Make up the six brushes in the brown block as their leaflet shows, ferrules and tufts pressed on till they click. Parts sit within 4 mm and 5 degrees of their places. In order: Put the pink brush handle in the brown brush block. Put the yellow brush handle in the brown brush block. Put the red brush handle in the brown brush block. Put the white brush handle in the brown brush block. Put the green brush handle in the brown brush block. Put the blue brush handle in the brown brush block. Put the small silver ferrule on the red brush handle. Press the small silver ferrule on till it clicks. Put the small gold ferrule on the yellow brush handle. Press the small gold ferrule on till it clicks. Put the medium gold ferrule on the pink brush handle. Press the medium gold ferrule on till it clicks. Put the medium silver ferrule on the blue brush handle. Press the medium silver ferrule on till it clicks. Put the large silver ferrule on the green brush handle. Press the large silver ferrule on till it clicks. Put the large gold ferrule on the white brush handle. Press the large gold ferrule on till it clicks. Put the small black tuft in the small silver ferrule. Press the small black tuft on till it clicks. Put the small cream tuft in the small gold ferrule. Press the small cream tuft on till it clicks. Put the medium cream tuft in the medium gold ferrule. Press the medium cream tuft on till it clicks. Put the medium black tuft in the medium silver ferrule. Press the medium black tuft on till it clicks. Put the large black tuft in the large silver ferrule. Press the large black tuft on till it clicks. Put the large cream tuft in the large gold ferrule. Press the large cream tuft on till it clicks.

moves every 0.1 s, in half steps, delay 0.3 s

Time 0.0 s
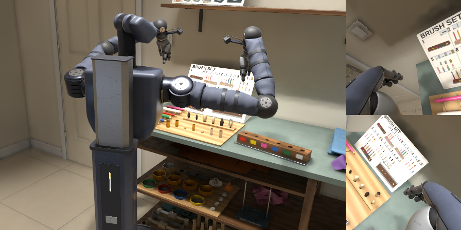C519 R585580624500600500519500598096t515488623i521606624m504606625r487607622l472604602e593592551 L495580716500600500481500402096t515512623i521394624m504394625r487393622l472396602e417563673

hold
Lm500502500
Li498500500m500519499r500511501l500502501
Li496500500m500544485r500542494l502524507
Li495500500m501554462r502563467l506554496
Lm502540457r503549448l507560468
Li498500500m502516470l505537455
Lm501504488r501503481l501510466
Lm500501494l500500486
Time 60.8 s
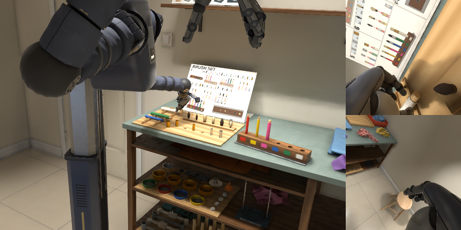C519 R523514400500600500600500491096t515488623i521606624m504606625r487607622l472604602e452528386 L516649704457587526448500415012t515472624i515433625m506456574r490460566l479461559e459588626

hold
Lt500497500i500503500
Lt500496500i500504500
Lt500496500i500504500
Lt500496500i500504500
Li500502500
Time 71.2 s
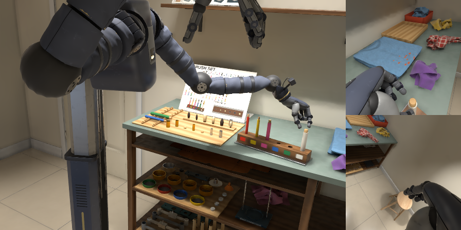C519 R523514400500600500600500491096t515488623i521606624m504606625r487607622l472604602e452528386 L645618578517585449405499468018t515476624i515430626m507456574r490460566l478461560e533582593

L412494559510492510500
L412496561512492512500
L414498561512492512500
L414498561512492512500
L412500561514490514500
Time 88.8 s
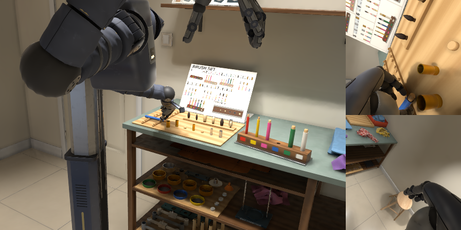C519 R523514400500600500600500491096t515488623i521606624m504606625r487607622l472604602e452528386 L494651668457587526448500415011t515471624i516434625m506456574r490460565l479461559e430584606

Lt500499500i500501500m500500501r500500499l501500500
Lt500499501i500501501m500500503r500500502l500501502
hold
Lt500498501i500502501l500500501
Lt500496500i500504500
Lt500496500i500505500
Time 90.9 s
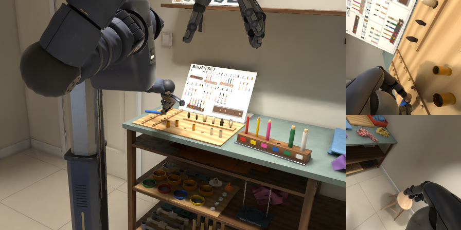C519 R523514400500600500600500491096t515488623i521606624m504606625r487607622l472604602e452528386 L494642668457587526448500415003t515465624i516439626m507456568r490459560l479459554e428582607

L555474414482508487500e511516484
L561476416477510485500e518518487
L565476420475510483500e520514503
L567476424475510481500e524514509
L570478428475510481500e530520505
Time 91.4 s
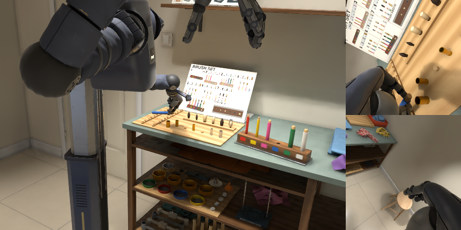C519 R523514400500600500600500491096t515488623i521606624m504606625r487607622l472604602e452528386 L505635648466592519444496417003t515465624i516439626m507456567r490459560l479459554e429584603

L574478429473512479500
L576478433471512479500
L578478437471512477500e544522510
L580480441471512477500e545518516
L582482447471512477500e550520510
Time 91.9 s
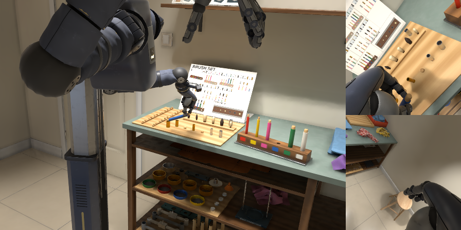C519 R523514400500600500600500491096t515488623i521606624m504606625r487607622l472604602e452528386 L527628624486599497433488426003t515465624i516439626m507456567r490459560l479459554e439591603

L584482451469512477500e554522500
L586482453471512479500e556520498
L589482457471512477500e560518498
L591482461471512477500
L593484467471512477500t502493498m500500499r500499499
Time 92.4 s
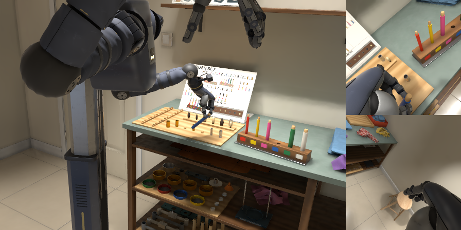C519 R523514400500600500600500491096t515488623i521606624m504606625r487607622l472604602e452528386 L548623609503596473424485437003t515465624i516439626m507456567r490459560l479459554e450596605

L597484469471512477500
L599486473473512479500
L601486475473510479500
L603488480473510479500
L606490484475510479500
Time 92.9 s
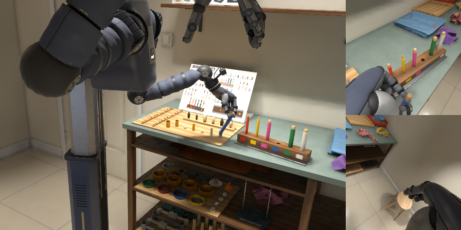C519 R523514400500600500600500491096t515488623i521606624m504606625r487607622l472604602e452528386 L574618598517583448414486451003t516465624i516439626m507456567r490458560l479459554e468600605

L606490490477508481500
L606492494479508483500
L600496497481506485500
L590498501486504486500
L572506504490504490500
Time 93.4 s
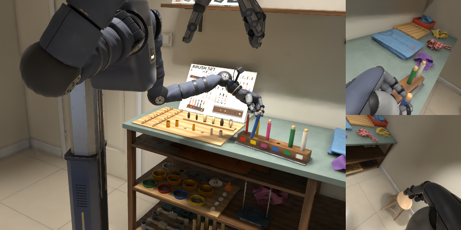C519 R523514400500600500600500491096t515488623i521606624m504606625r487607622l472604602e452528386 L602614592524565427407493463003t516465624i516439626m507456567r490458559l479459554e491600605

L552510506494502494500
L526510505
Lt500494498
hold
hold
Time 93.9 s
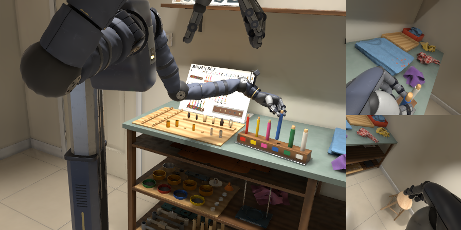C519 R523514400500600500600500491096t515488623i521606624m504606625r487607622l472604602e452528386 L625613592526552418405498469003t516465624i516439626m507456567r490458559l479459554e512593603

L498506500502500496500
L498512502502500494500
L498514502
L500510500
L500508500
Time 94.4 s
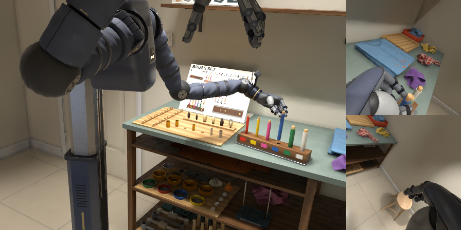C519 R523514400500600500600500491096t515488623i521606624m504606625r487607622l472604602e452528386 L625614592527552419405500468003t515465624i516439626m507456567r490458559l479459554e512593603

L500508500
L500510500
L500510500
hold
hold
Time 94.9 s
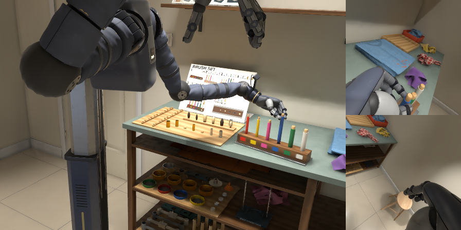C519 R523514400500600500600500491096t515488623i521606624m504606625r487607622l472604602e452528386 L625617592528552419405501468003t515465624i516439626m507456567r490458559l479459554e512594602

hold
L500510500506500502500
L500520500512500504500
L502522498522500507500
L502522496532500511500
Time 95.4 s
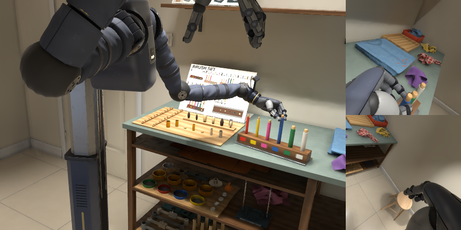C519 R523514400500600500600500491096t515488623i521606624m504606625r487607622l472604602e452528386 L625619592527553420405501468003t515465624i516439626m507456567r490458559l479459554e512594602

L502518496536500511500
L502516496534500511500
L502510496534500511500
L502506496532500511500t500495499i501505499
L502502498520500507500t500498500i500502500
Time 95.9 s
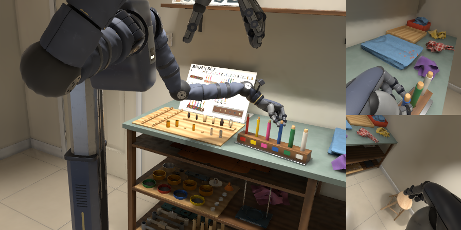C519 R523514400500600500600500491096t515488623i521606624m504606625r487607622l472604602e452528386 L625625592522573435405502469003t515465624i516439626m507456567r490458559l479459554e512593603

Lt500501500i500499500
Lt500502500i500498500
Lt500503500i499497500
Lt500504500i499496500
Lt500504500m500500502r500500502l500500502
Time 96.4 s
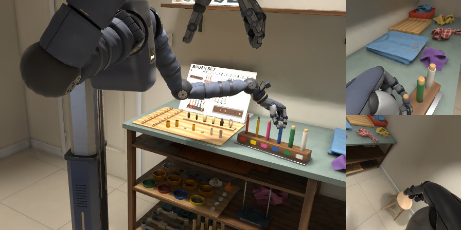C519 R523514400500600500600500491096t515488623i521606624m504606625r487607622l472604602e452528386 L625627592517585450405501469005t515467624i516438626m507456567r490458559l479459554e514592603

Lt500503500r500500503l500500503
Lt500502500m500500502r499500503
Lm500500502
Lm500500502r500500502l500500502
Lm500500502
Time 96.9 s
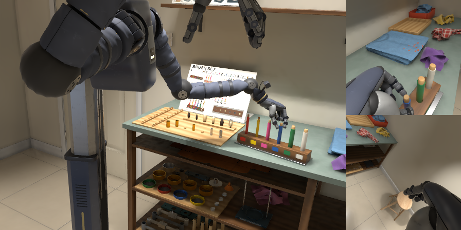C519 R523514400500600500600500491096t515488623i521606624m504606625r487607622l472604602e452528386 L625627592517585450405501469012t515472624i515434626m507456569r490458563l478460557e514592603

Lm500500502
Lm499500502r500501501l500501501
Lm499500502
Lm500500502r500501501
Lm500500502r500501501l501501500
L500498500t500503500i500498499
L498488506
L494472512t500502500
L493458518e496498508
L489448522t500499500
